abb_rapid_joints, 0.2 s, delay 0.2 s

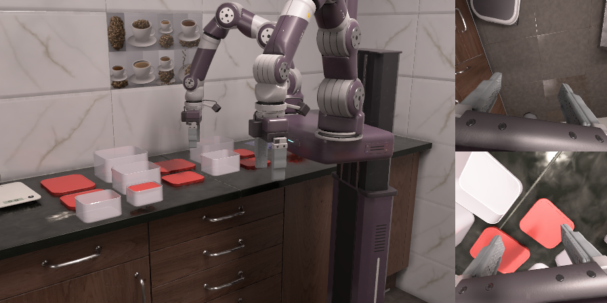R joints 35 17 36 102 2 25 -18, 338 -382 987, 1 1 -100, 34 94 2, 94. L joints 33 10 16 115 0 39 -33, 336 366 1094, 0 0 -100, 0 100 0, 94. Torso joints 801. Base. Camera 737 1359 1411, -28 -93 -25, -96 29 0
T_ROB_R: MoveAbsJ [35.5,17.1,36.1,102.4,2.1,24.5,-17.6], vmax, fine, tool0;
T_ROB_R: g_MoveTo 93.9;
T_ROB_L: MoveAbsJ [32.9,10.4,16.2,114.5,0.1,39.0,-33.0], vmax, fine, tool0;
T_ROB_L: g_MoveTo 94.0;
Set_torso [801.0];
Set_base [0.0,0.0,0.0];

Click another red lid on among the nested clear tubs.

T_ROB_R: MoveAbsJ [52.9,16.7,36.6,103.3,0.0,23.5,-19.4], vmax, fine, tool0;
T_ROB_L: MoveAbsJ [32.9,10.3,16.2,114.6,0.0,39.0,-32.9], vmax, fine, tool0;
